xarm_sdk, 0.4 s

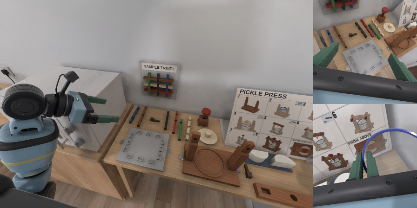R 547 -559 128, 80 -20 -56, -25 -97 0, 9. L 449 262 287, 62 -53 -58, -64 -77 1, 110. Base. Camera 160 18 592, 75 17 -64, 22 -98 0
right.set_servo_cartesian([546.8, -559.3, 128.1, -179.6, -55.9, -14.8])
right.set_gripper_position(69)
left.set_servo_cartesian([448.5, 261.6, 287.3, 179.1, -54.7, -39.0])
left.set_gripper_position(850)
base.move(0.0, 0.0, 0.0)

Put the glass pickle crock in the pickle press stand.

right.set_servo_cartesian([544.3, -551.8, 140.8, -181.1, -56.4, -11.5])
right.set_gripper_position(0)
left.set_servo_cartesian([448.3, 261.9, 287.3, 179.1, -54.7, -39.0])
